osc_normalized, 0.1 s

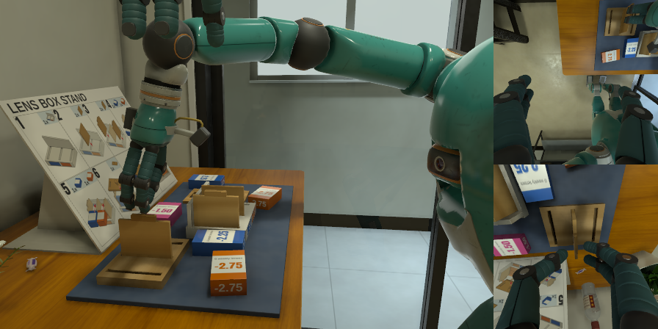R 615 147 870, 22 7 -97, -8 100 5, 23, tips 0 -21 146, 12 19 147, -12 20 147. L 454 340 1101, 0 0 -100, 0 -100 0, 126, tips 0 75 145, 12 -74 147, -12 -74 147. Base. Camera 334 663 1070, 21 -94 -25, -98 -22 -1

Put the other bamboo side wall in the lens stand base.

[0.000, 0.002, -0.003, 0.000, 0.000, 0.000, 0.63, 0.000, 0.000, 0.000, 0.000, 0.000, 0.000, 0.000, 0.000, 0.000, 0.000, 0.000, 0.000, 0.000, 0.000, 0.000, -1.00, 0.000, 0.000, 0.000, 0.000, 0.000, 0.000, 0.000, 0.000, 0.000, 0.000, 0.000, 0.000]
